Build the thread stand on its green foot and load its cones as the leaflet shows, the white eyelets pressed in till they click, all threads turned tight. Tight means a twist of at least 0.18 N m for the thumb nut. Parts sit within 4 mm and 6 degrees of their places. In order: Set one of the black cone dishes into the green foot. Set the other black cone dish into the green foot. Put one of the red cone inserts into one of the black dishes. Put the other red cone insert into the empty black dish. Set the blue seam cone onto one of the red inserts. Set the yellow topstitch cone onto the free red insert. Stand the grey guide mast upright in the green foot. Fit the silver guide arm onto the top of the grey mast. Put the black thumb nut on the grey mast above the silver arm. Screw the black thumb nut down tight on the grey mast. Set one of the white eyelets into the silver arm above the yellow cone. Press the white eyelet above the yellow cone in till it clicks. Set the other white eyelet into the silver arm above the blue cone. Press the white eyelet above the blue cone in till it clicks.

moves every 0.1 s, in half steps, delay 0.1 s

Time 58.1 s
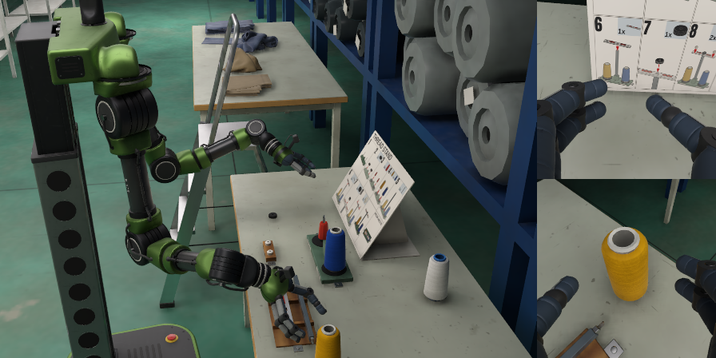C526 R518730534568558454444500417089t500447645i512552647m488553647e412718604 L531726732582558505506500400035t500527646i512474646m488474647e404714724

R498498501
R502500499t500505500i500496500m500496500
R512510492500498500500i500495500m500495500
R525520486t500506500i500495500
R534530478t500506500i500495500m500495500
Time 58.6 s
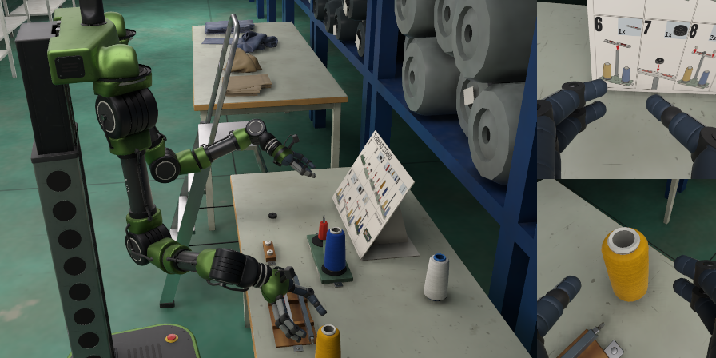C526 R519731533568558454444500417082t500450645i512549647m488550647e412718604 L531726732582558505506500400035t500527646i512474646m488474647e404714724

R539534474t500505500i500495500m500495500
R534530475t500505500i500495500m500495500
R527522482t500505500i500495500m500495500
R516512488t500505500i500495500m500495500
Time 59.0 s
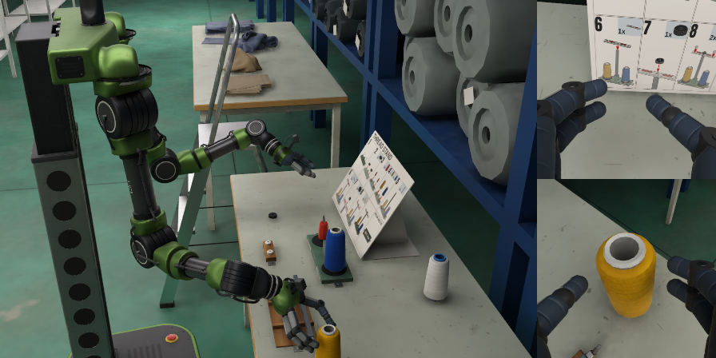C526 R526736529568558455444500417071t500456645i512544647m488544647e417717600 L532726732582558505506500400035t500527646i512474646m488474647e404714724

R509506495t500505500i500495500m500495500
Rt500505500i500495500m500495500
Rt500505500i500495500m500495500
Rt500505500i500495500m500495500
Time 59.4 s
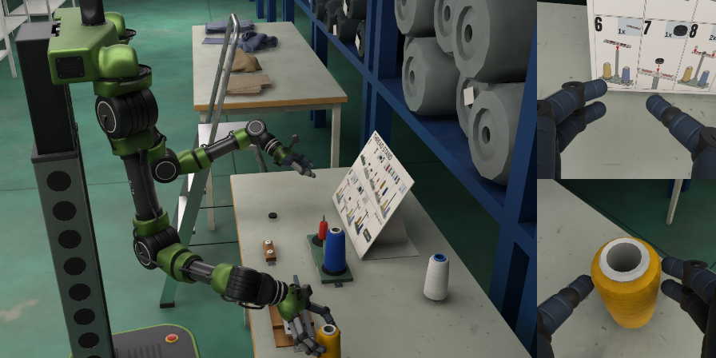C526 R528738527568558455444500417059t500462645i512538647m488539647e419717598 L531726732582558505506500400035t500527646i512474646m488474647e404714724

Rt500505500i500495500m500495500
Rt500505500i500495500m500499500
Rt500499500i500495500
Rt500505499i500496499m500495499
